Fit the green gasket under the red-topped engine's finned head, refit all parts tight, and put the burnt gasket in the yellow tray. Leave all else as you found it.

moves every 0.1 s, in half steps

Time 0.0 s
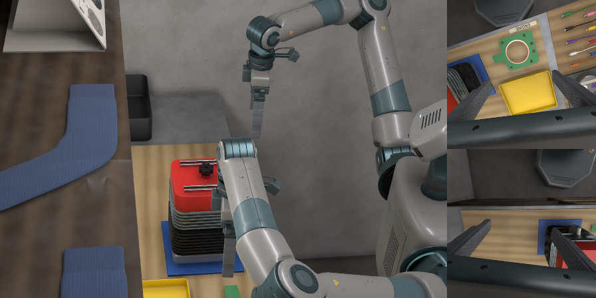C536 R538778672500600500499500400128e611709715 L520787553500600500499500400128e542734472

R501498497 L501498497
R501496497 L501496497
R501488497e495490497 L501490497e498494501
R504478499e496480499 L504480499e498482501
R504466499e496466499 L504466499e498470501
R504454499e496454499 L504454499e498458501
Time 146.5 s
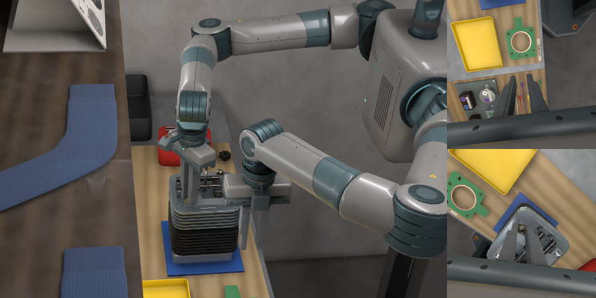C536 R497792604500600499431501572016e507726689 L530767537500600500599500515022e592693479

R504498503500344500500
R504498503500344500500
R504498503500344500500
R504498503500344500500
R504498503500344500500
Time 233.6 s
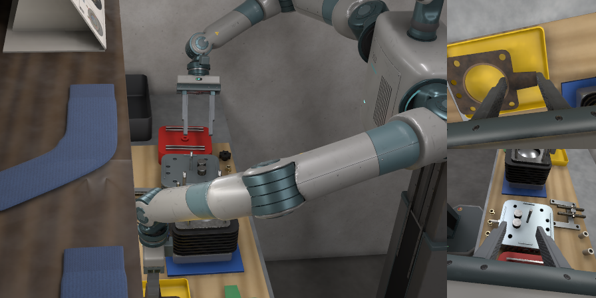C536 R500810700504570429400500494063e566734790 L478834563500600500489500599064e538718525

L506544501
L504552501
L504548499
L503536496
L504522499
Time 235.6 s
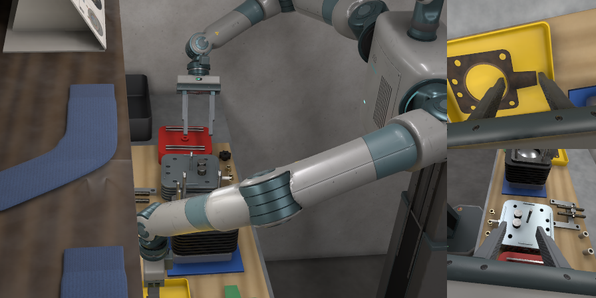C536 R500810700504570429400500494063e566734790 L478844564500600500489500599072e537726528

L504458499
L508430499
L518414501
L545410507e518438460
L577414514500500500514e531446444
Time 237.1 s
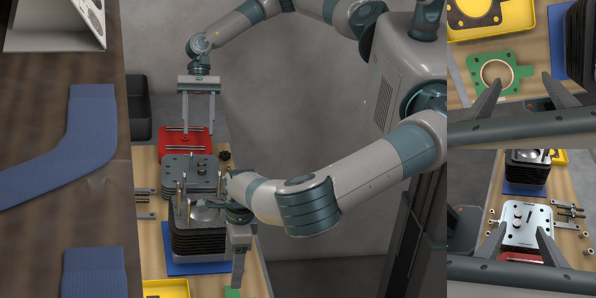C536 R500810700504570429400500494063e566734790 L526824574500600499486501599086e551713506

L512540502e493526509
hold
hold
hold
hold
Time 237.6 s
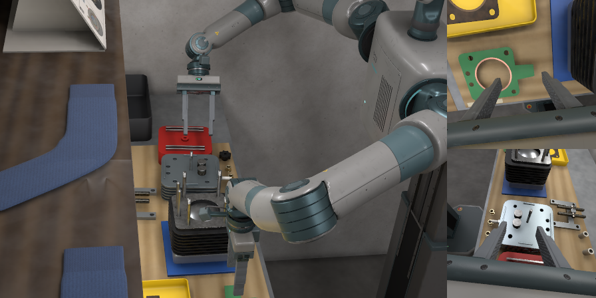C536 R500810700504570429400500494063e566734790 L527830574500600499485501599086e550716507

hold
L500518500
L498538500502500500500
L498560500e504562503
L498570500e508576501
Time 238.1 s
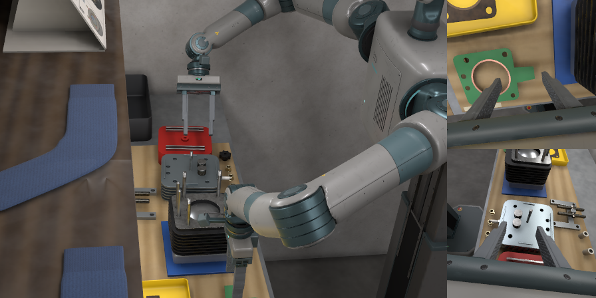C536 R500810700504570429400500494063e566734790 L527835574500600500486500599086e550719508

L500564498
L502550498
L502530498
hold
hold
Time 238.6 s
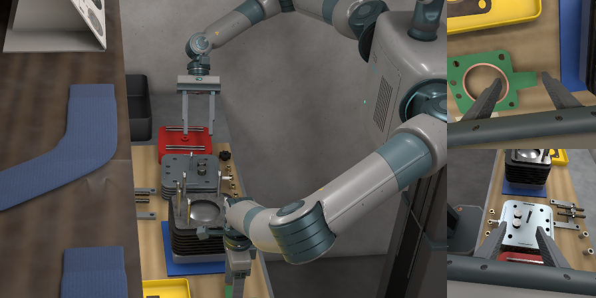C536 R500810700504570429400500494063e566734790 L527844574500600500485500599086e551729508

hold
hold
L502498498500500502474
hold
hold
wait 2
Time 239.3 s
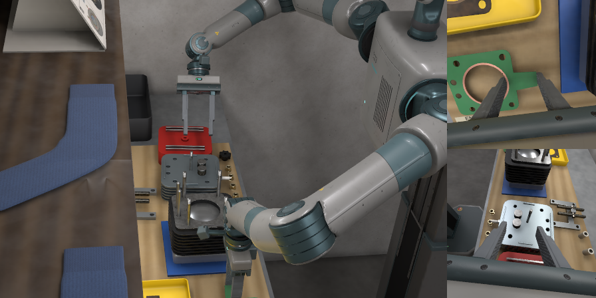C536 R500810699504570429400500494063e566734790 L527844574499600500485500599064e551729508

L502498498500500500495
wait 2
L502478498
L502454498
L502416500500508500500e502442486
L502384498500516500500e505416483
L502358498500532500500e504396484
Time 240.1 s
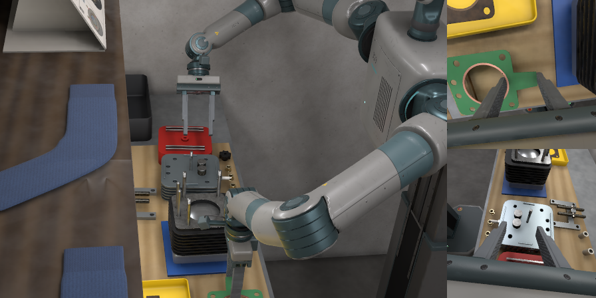C536 R500810699504570429400500494063e566734790 L526834574499600500488500599064e552722506

L504344499500544498500
L504338499500562498500
L504338503500578498500
L504346513500590500500e514394500
L504360527498598500500e502404516
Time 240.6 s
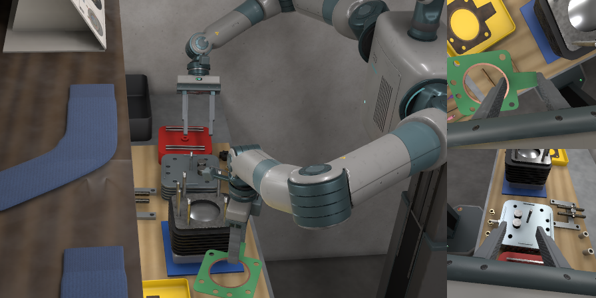C536 R500810699504570429400500494063e566734790 L526804575499600501529500596064e556701502

L502382553500602500500e482420540
L500406579498604500500e463436557
L498432607500602500500e440458586
L498454631500598500500e425472606
L498470647500588498500e416486627
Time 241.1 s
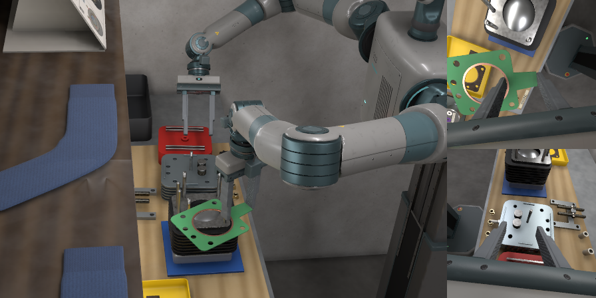C536 R500810699504570429400500494063e566734790 L526786590500600500583500556064e549688514

L498482656500576500500e416492637
L499496652502560500500e424504636
L501510638502546500500e436512626
L503528600502528500500
L503536561502516500500
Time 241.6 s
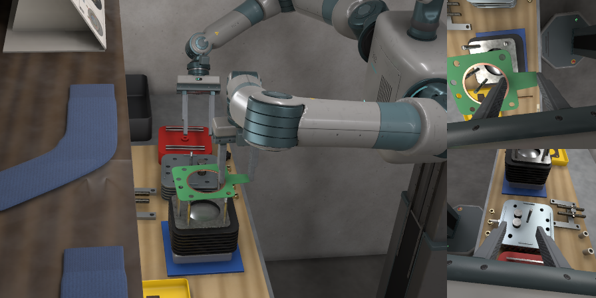C536 R500810700504570429400500494063e566734790 L525785618501600500598499518064e534688539

L502530527
L501518508
L502506500
hold
hold
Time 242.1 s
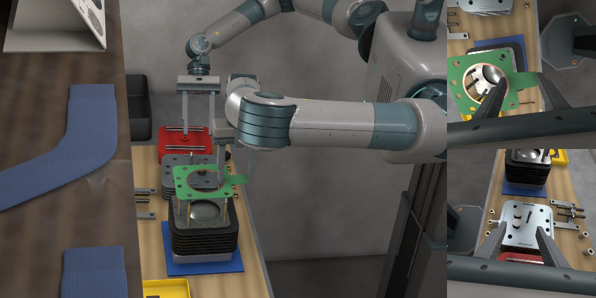C536 R500810699504570429400500494063e566734790 L525790622501600501599499516064e532691542

L504498501500500502500
L502498498
hold
L503500496
L503506496
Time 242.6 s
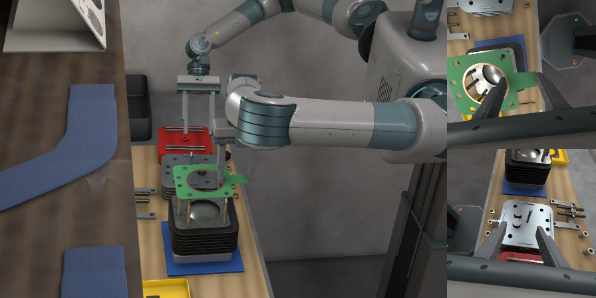C536 R500810700504570429400500494063e566734790 L525790622500600501599500516064e532691542

L501514496
L500522498
L500526498
L502528498
L502528498
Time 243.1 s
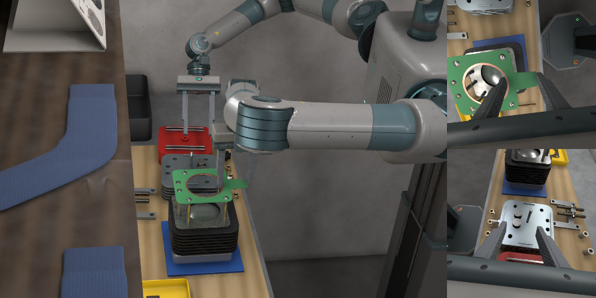C536 R500810700504570429400500494063e566734790 L525794622500600500599500516064e532694543

L502538498
L502548498
L502558498
L502562498
L502562498
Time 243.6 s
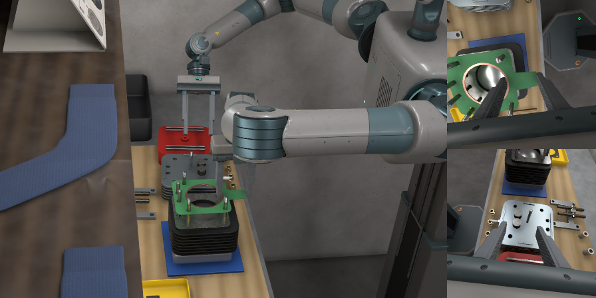C536 R500810700504570429400500494063e566734790 L525803622500600500599500516064e530701544

L502558498e492540511
L504548499e495532509
L504536499e497526508
L502522498e497518504
L502508498e500508502
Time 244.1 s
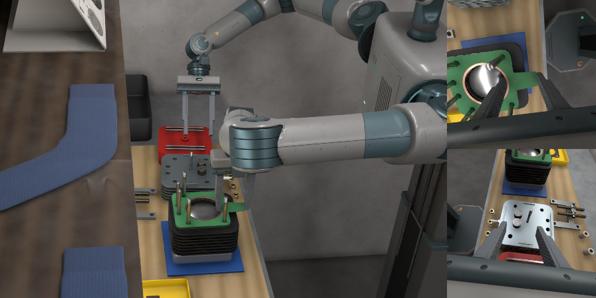C536 R500810699504570429400500494063e566734790 L525813622500600501599500516064e529708545

Le498500502
hold
hold
hold
hold
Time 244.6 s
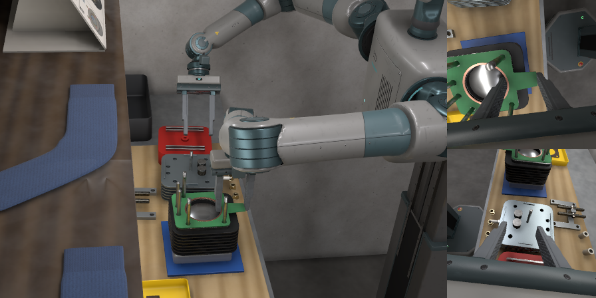C536 R500810699504570429400500494063e566733790 L525813622500600501599500516064e529707545

hold
L502500498500500500512
hold
hold
hold
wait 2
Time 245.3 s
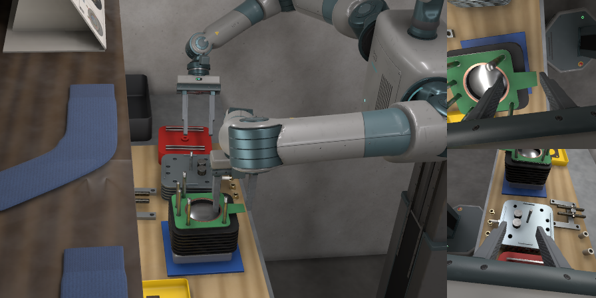C536 R500810700504570429400500494063e566733790 L525813622500600500599500516076e529708545

L502476498
L502452498
L502412498
L502382498
L502364500e519408485
